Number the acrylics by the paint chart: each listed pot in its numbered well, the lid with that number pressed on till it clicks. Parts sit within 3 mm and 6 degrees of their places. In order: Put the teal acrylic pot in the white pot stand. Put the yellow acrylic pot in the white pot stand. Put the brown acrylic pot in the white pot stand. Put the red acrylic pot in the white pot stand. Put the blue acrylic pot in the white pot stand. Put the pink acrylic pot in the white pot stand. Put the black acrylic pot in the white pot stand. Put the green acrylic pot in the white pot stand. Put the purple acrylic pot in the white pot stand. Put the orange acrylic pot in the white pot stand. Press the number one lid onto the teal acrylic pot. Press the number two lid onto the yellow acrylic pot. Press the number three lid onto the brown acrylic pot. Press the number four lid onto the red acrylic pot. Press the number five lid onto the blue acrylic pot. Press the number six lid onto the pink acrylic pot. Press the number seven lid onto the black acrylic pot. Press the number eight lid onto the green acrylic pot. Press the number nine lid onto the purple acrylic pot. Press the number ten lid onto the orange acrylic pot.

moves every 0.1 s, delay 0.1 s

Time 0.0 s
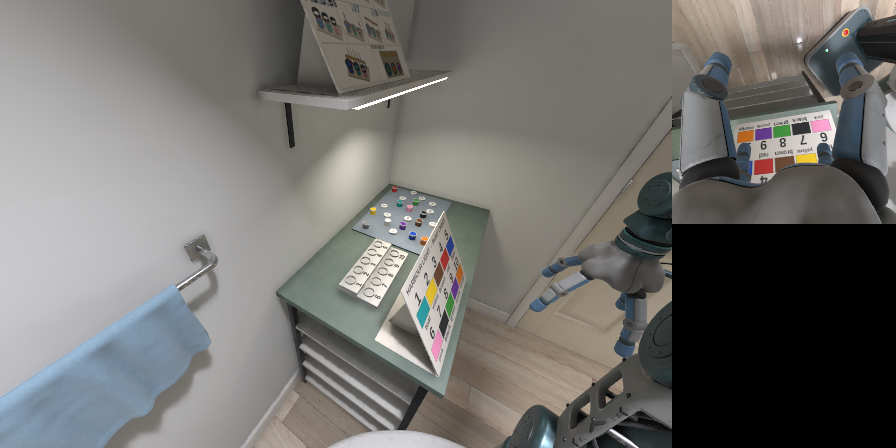C536 R629612328500600500400500498160t500407658i593500658m500593658r407500658e585556273

hold
R500497500
R500490500e500491500
R500482500e500482500
R500478500e501477500
R500480500e501479500
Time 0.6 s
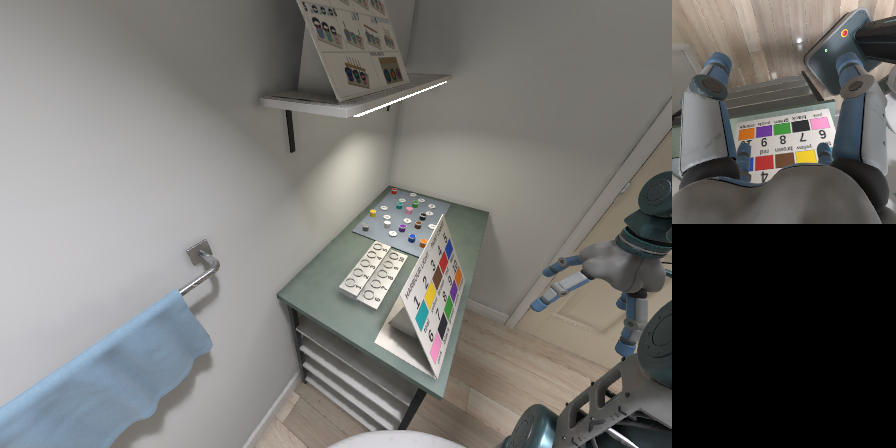C536 R629612328500600500400500498160t500407658i593500658m500593658r407500658e585556273

R500487500e501486500
R500495500
hold
hold
hold
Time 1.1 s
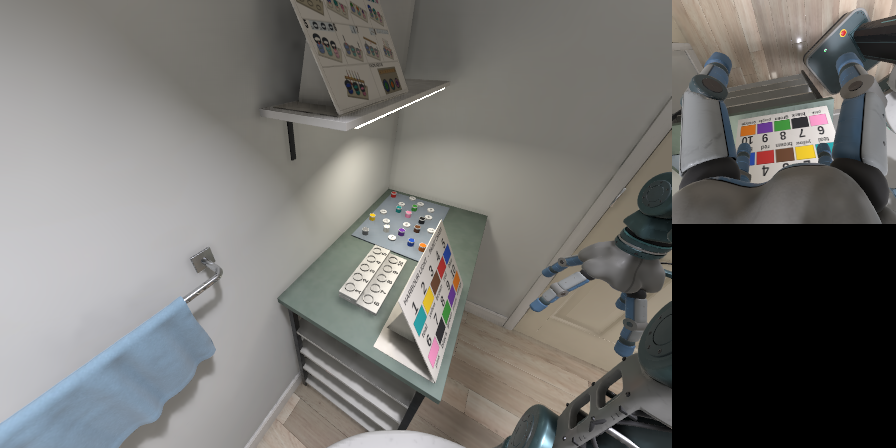C536 R629612328500600500400500498160t500407658i593500658m500593658r407500658e585556273

R492500499500501500500t500503500i497500500m500497500r503500500
R484499499500503500500t500512500i488500500m500488500r512500500e495499490
R471498499500506500500e492499484
R462499498500510500500t500511500i489500500m500489500r511500500e483498483
R452501498500514500500t500511499i490500499m500490499r510500499e475499482
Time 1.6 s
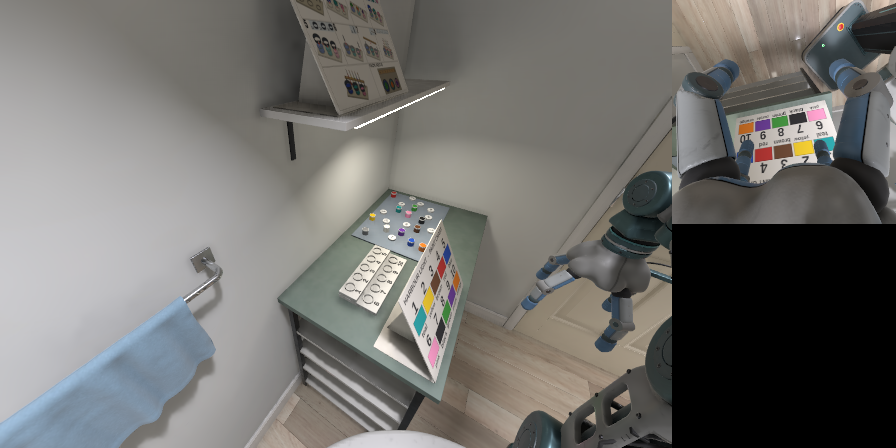C536 R618611328500600500400500507144t500419658i582500658m500582658r418500658e580555268

R446502499500517500500t500511500i489500500m500489500r511500500e480501478
R445502498500519500500t500511500i489500500m500489500r511500500e493502476
R448502497500519501500t500512500i489500500m500489500r511500500e501503478
R449503498500519501500t500512500i489500500m500489500r511500500
R447504499499519501500t500511500i489500500m500489500r511500500
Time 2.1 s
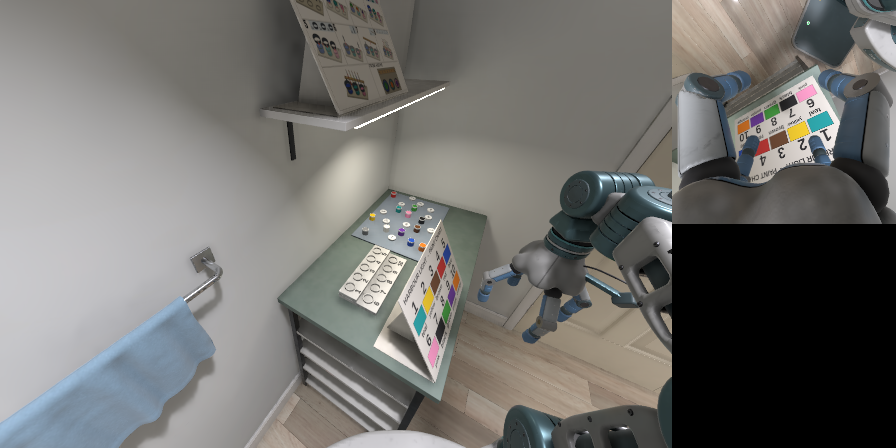C536 R590611327500600501408500540110t500437658i566500658m500566658r434500658e575557256

R446500499499519501500t500512500i489500500m500489500r511500500
R445498498499519500500t500512500i489500500m500489500r511500500
R445497498499516500500t500512500i488500500m500488500r512500500
R448498498500513500500t500512500i488500500m500488500r512500500
R459499499500508501500t500512500i488500500m500488500r512500500
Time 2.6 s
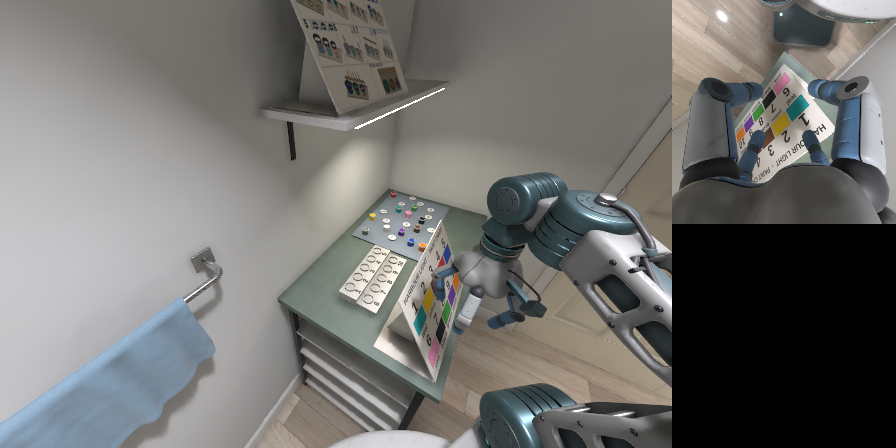C536 R561611325501600500426501567077t500454658i550500658m500550658r450500658e580560257

R471499500t500513500i487500500m500487500r513500500
R485500500t500506500i487500500m500487500r513500500
Rt500505500i494500500m500494500r506500500
Ri494500500m500494500r506500500
Rt500505499i495500498m500495498r504500498
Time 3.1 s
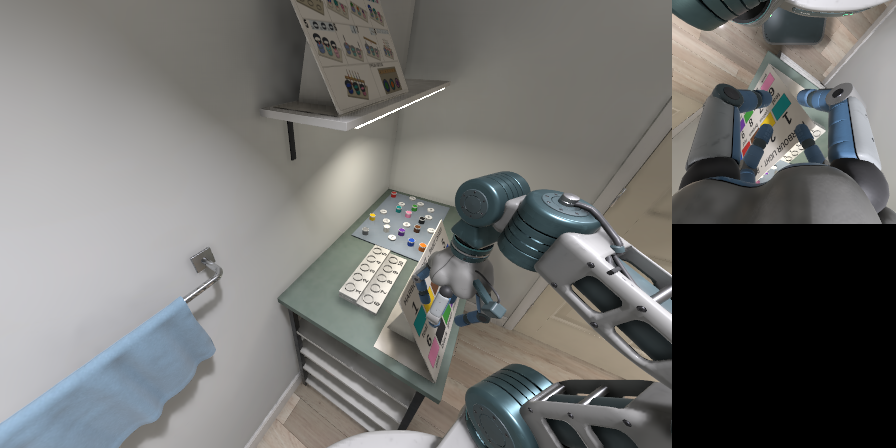C536 R554610325500600500427500569051t500466658i536500658m500536658r464500658e582560260

R499500500t500501499i498500499m500498499r502500499
Rt500499500i498500500m500498500r502500500 B500500496
B499500489
Rt500499501 B498500481
B497500473
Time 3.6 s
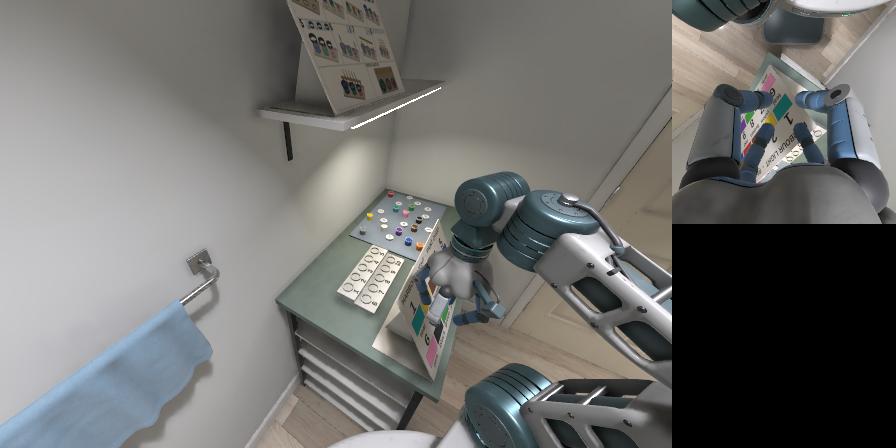C536 R554610325500600500427500569047t500467658i533500658m500533658r467500658e582560260

R501499500 B496500466
B495500459
B494500452
B493500446
B493500441
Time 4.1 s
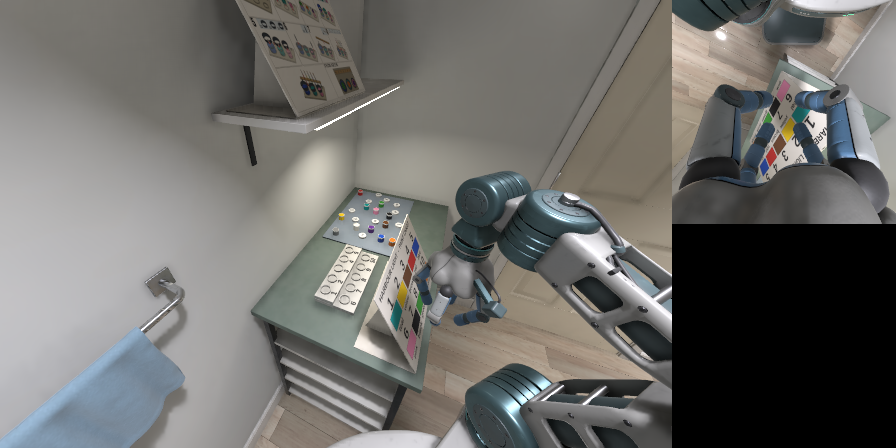C536 R554610325500600500427500569047t500467658i533500658m500533658r467500658e582560260

B493500436
B492501431
B491501427
R501500499 B491501424
B491501422
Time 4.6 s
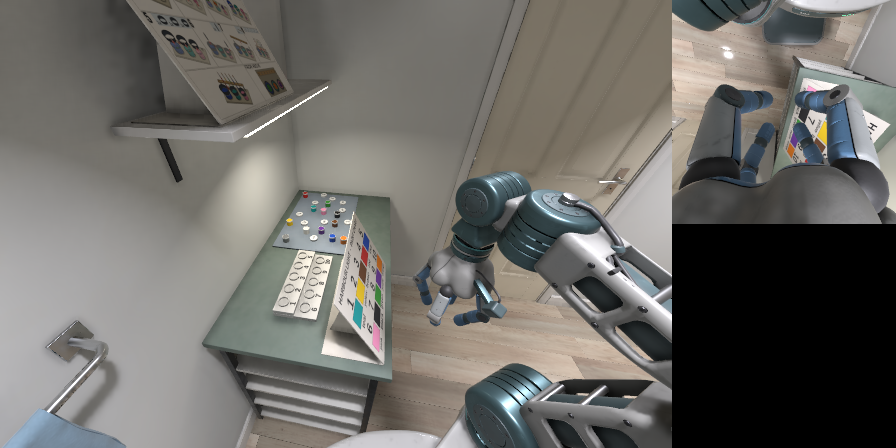C536 R554610325500600500427500569047t500467658i533500658m500533658r467500658e582560260

B491501420
B490501418
B490501418
B490501418
B491501419
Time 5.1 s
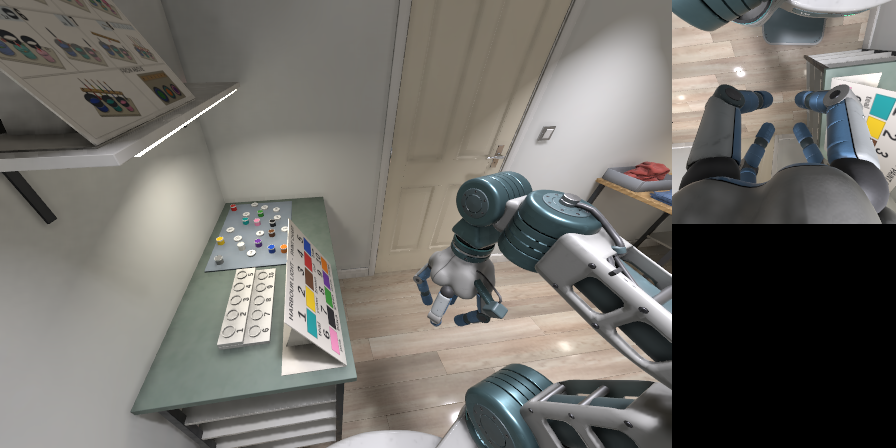C536 R554610325500600500427500569047t500467658i533500658m500533658r467500658e582560260

B491501421
B491501424
B491501427
B492501430
B493501435
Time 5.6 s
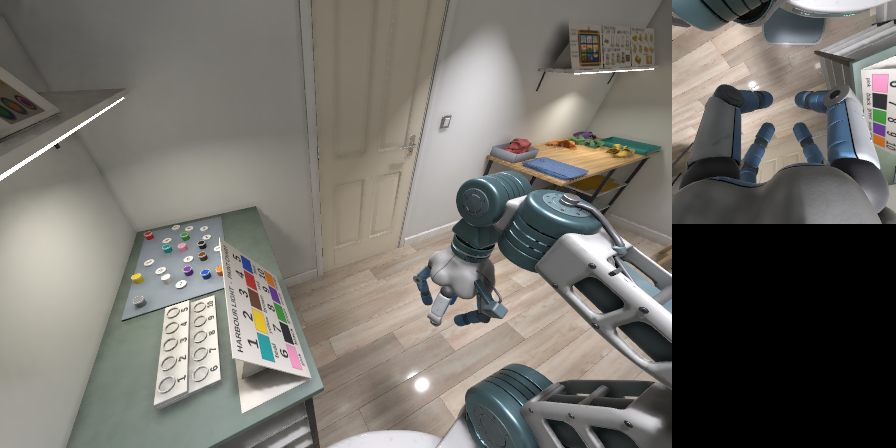C536 R554610325500600500427500569047t500467658i533500658m500533658r467500658e582560260

B493501440
R499500500 B493501446
B494501452
B495501459
B496500465
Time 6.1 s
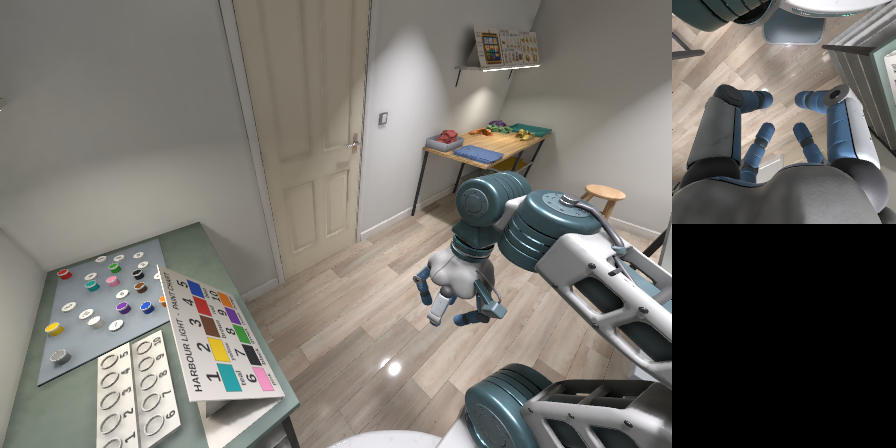C536 R554610325500600500427500569047t500467658i533500658m500533658r467500658e582560260

B497500472
B498500479
B499500487
R499500501
B503500499
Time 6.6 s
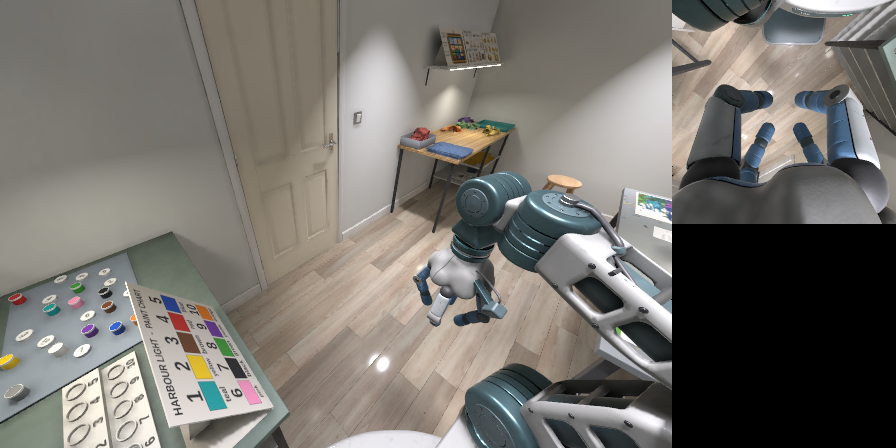C536 R554610325500600500427500569047t500467658i533500658m500533658r467500658e582560260

B508500500
B515500500
B522500500
B528500499
B533500498
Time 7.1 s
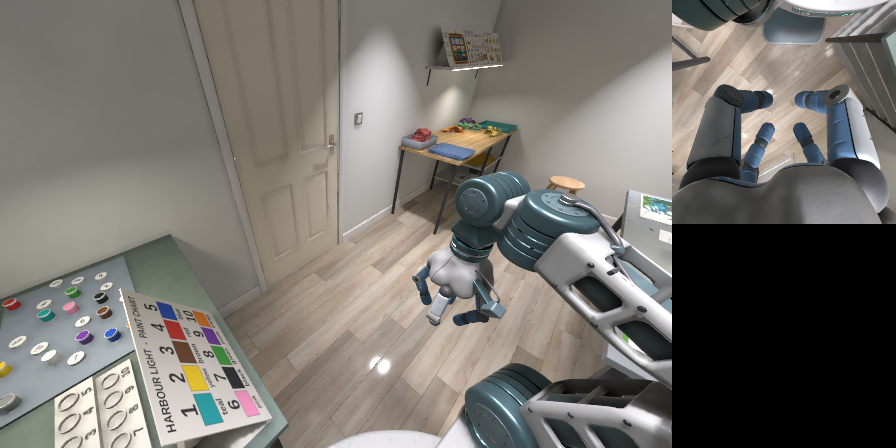C536 R554610325500600500427500569047t500467658i533500658m500533658r467500658e582560261

R500500500 B539500498
B545500498
B550500499
B554500500
B558500500
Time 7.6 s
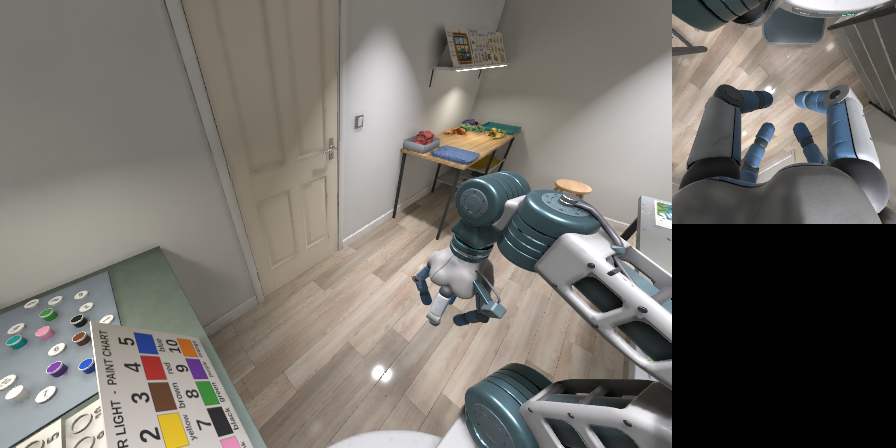C536 R554610325500600500427500569047t500467658i533500658m500533658r467500658e582560261

B562500500
B565500500
B567500501
B569500501
B571500501
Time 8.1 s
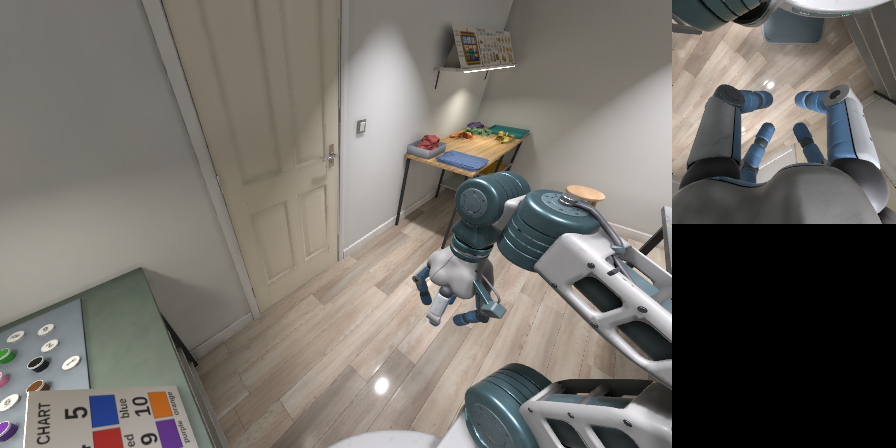C536 R554610325500600500427500569047t500467658i533500658m500533658r467500658e582560261

B572500500
B572500500
B571500500
B570500501
B568500501
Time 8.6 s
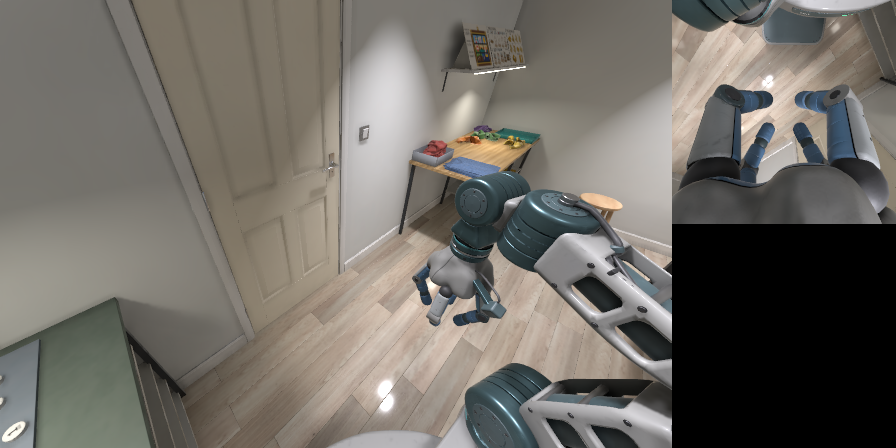C536 R554610325500600500427500569047t500467658i533500658m500533658r467500658e582560260

B566500501
B564500500
B560500500
B556500500
B552500500
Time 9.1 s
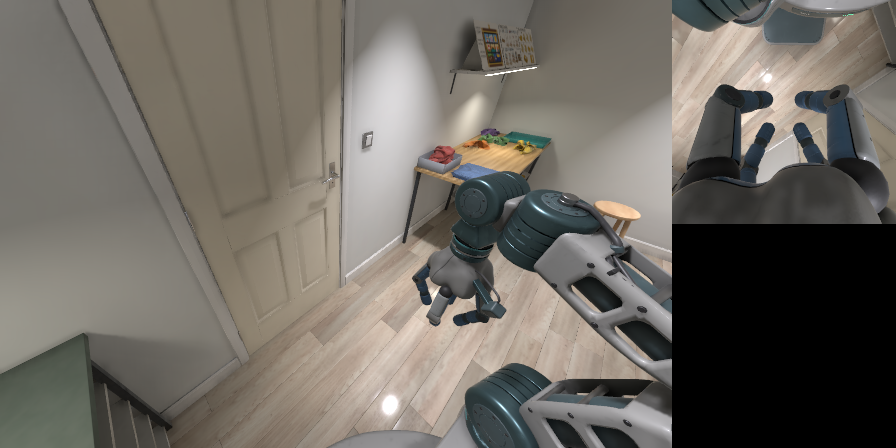C536 R554610325500600500427500569047t500467658i533500658m500533658r467500658e582560260

B548500500
B543500501
B537500501
B531500500
B525500500
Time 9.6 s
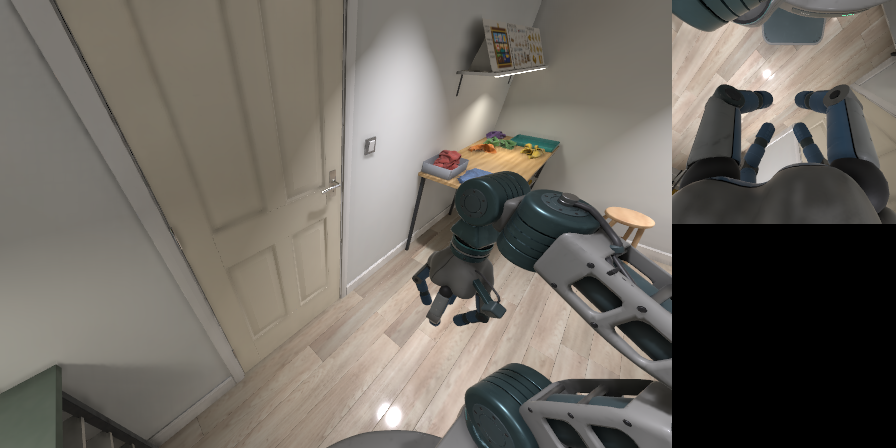C536 R554610325500600500427500569047t500467658i533500658m500533658r467500658e582560260

B518500500
B512500500
B506500500
B502500503
B503500507
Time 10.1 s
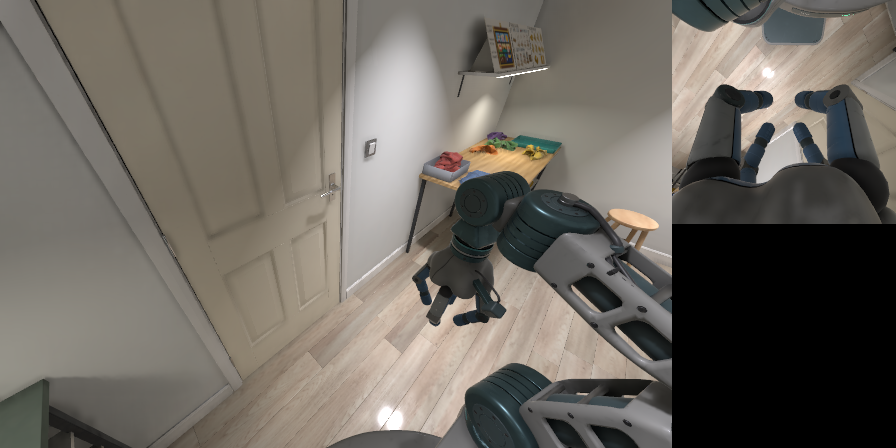C536 R554610325500600500427500569047t500467658i533500658m500533658r467500658e582560260

B506500513
B509500518
B511500523
B514501527
B517501532
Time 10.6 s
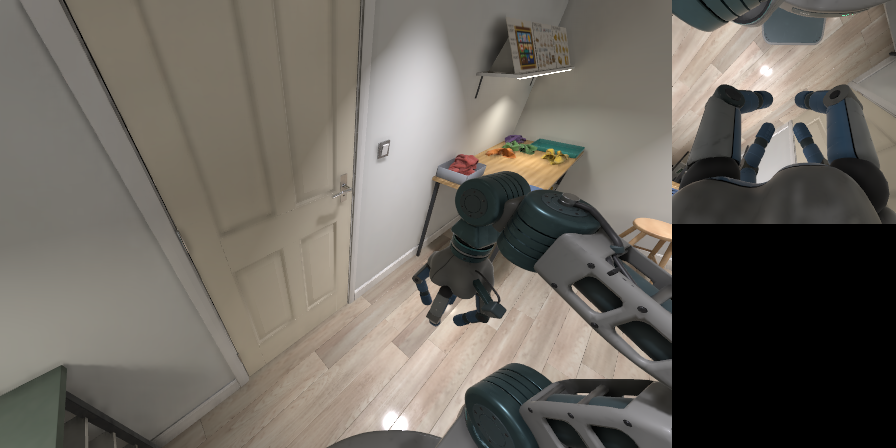C536 R554610325500600500427500569047t500467658i533500658m500533658r467500658e582560261

B520501536
B522501541
B525501546
R499500500 B527501550
B529502554
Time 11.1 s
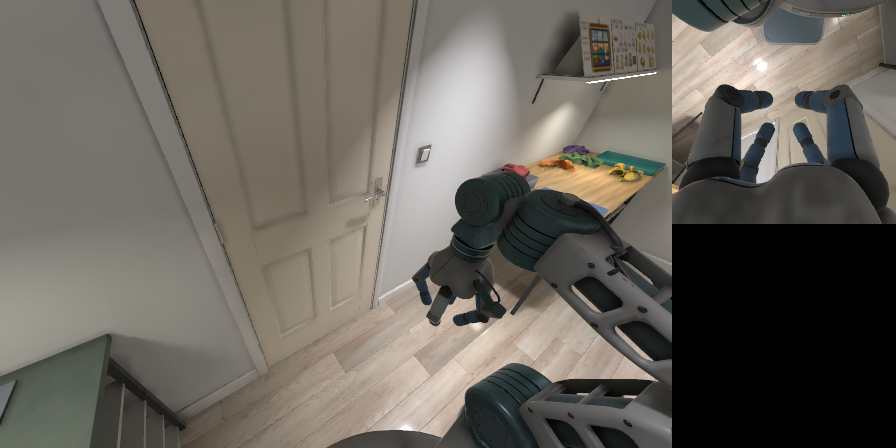C536 R553610325500600500427500569047t500467658i533500658m500533658r467500658e582560260

B532502559
B534502561
B535502564
R500500500500499500500 B537503569
B539503572
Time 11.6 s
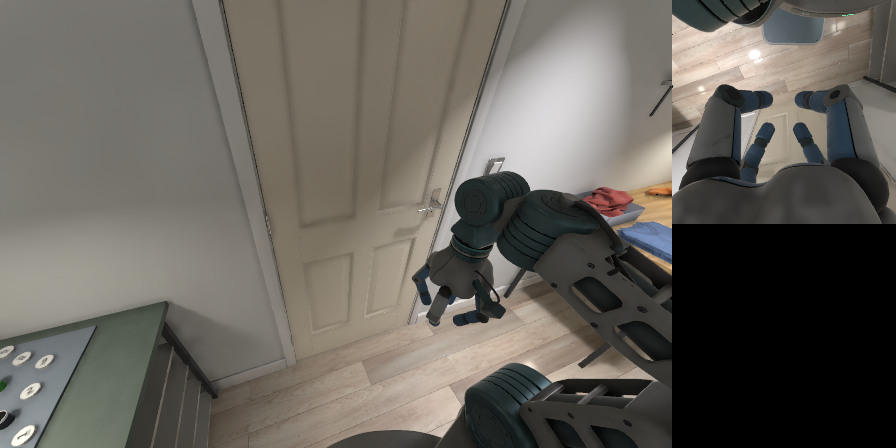C536 R553610325500600500427500568047t500467658i533500658m500533658r467500658e582560261

B540503573
B541503575
B542503578
R499500501 B543504580
B544504582
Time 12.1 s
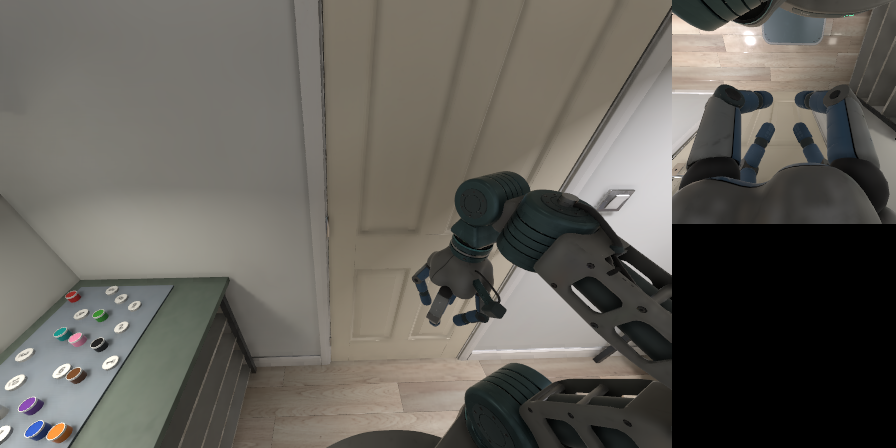C536 R553610325500600500427500568047t500467658i533500658m500533658r467500658e582560261

R499500500 B544504581
B545504581
B545504583
B545504583
B545504582
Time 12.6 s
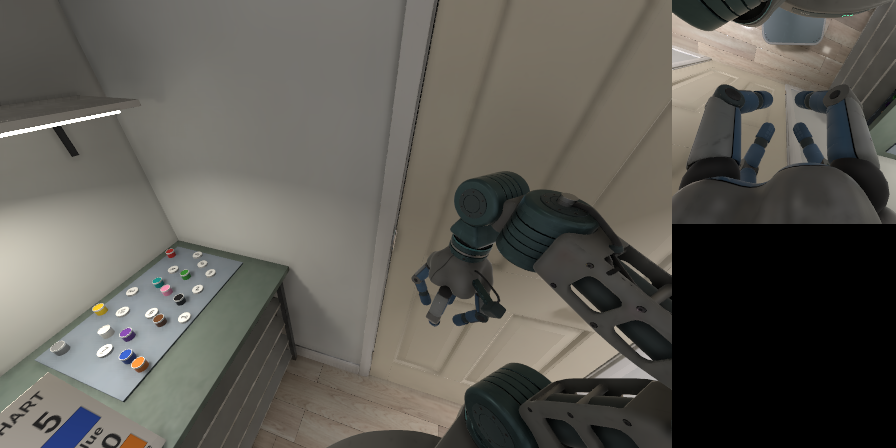C536 R553610325500600500427500568047t500467658i533500658m500533658r467500658e582560261

B544504582
B543504581
B543504579
B542504577
B541504575
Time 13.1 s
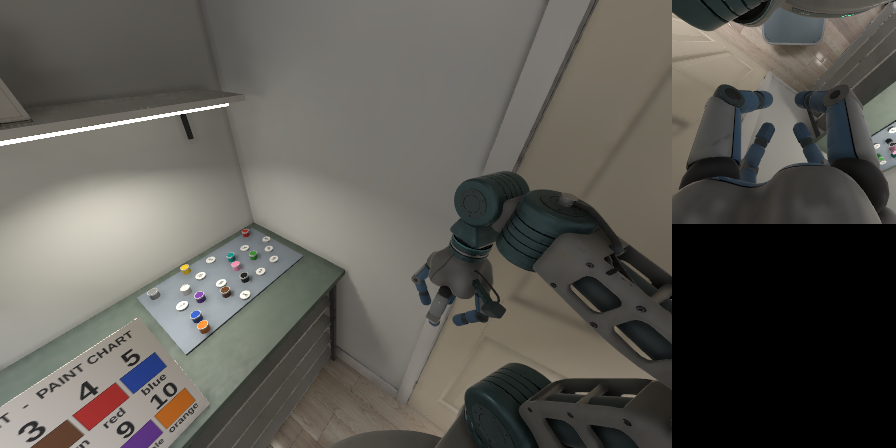C536 R553610325500600500427500568047t500467658i533500658m500533658r467500658e582560260

B540504572
B539504569
B537503565
B535503561
B533503558
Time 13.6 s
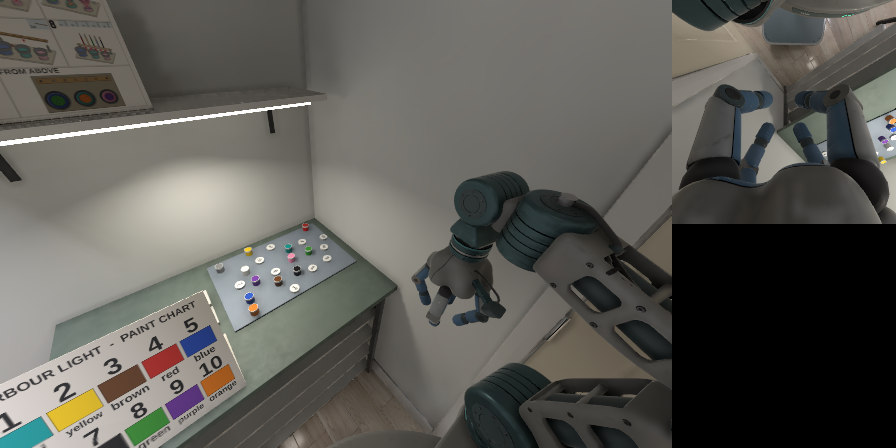C536 R553610325500600500427500568047t500467658i533500658m500533658r467500658e582560261

B531503554
B529502548
B527502544
B524502540
B522501535
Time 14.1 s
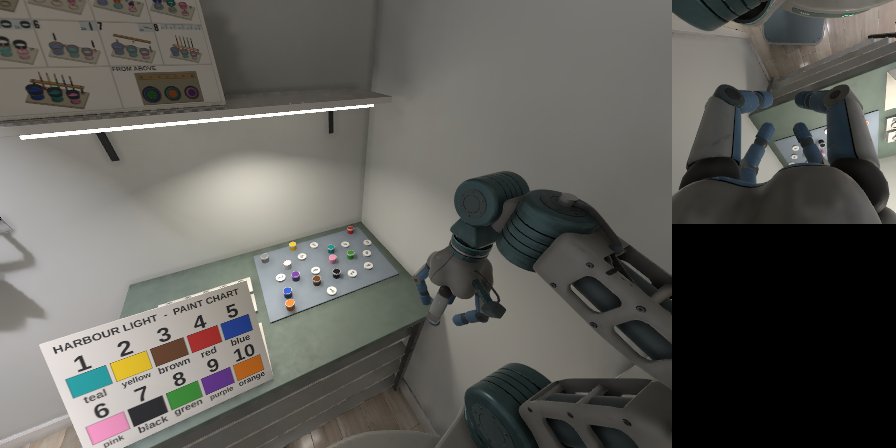C536 R553610325500600500427500568047t500467658i533500658m500533658r467500658e582560260

B520501530
R501500500 B517501527
B514501524
R500499499500501500500 B511501519
B509501515
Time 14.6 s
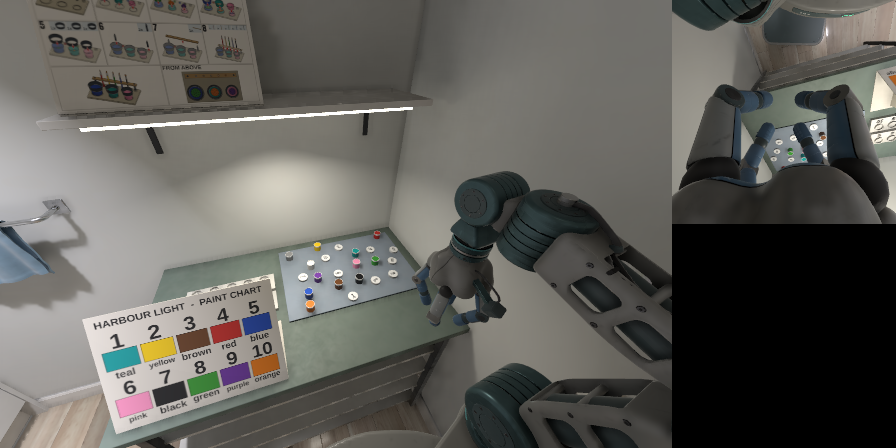C536 R553610325500600500427500568047t500467658i533500658m500533658r467500658e582560261

R501500499 B506501511
B503501507
hold
hold
hold
